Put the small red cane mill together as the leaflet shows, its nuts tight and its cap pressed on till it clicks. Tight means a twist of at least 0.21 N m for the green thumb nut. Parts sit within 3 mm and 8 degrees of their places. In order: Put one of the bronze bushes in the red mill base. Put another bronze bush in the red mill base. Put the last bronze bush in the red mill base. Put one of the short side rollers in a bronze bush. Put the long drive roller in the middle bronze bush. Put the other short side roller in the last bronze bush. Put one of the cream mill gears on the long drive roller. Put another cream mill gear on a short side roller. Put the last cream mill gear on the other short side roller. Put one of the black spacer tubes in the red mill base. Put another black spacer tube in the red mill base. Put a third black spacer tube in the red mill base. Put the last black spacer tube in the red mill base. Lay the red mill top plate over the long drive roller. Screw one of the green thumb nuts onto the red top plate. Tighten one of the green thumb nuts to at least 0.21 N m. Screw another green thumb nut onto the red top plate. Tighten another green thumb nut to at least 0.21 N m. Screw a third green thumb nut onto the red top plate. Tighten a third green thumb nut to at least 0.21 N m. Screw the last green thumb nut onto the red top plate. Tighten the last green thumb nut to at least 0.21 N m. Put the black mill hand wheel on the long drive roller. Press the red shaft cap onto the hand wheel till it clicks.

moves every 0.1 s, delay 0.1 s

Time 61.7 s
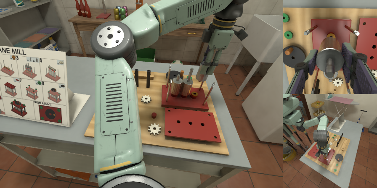C544 R562575363500600500487500401043e483538328 E490545

R499536499e491515505
R499525500e494511504
R500512500e497505502
R500503500
hold
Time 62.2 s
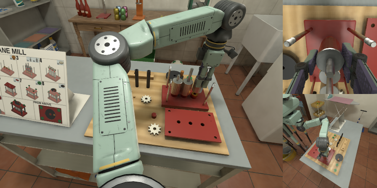C545 R562590363500600500487500401043e479544330 E490545

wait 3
R499499500
R498501500501500500500
R498503500
R499503499
R500503499
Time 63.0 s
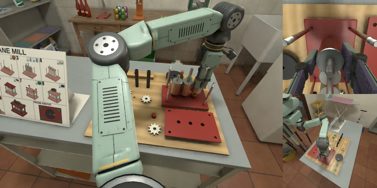C545 R561591363500600501487501401043e478545330 E490545

R500503500
R500503500
R500503500
R500503500
R499503500
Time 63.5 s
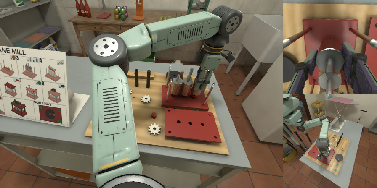C545 R561594363500600501487501401043e478546330 E490545

R500504500
R500503500
R500501500
hold
hold
R500501500500500500514
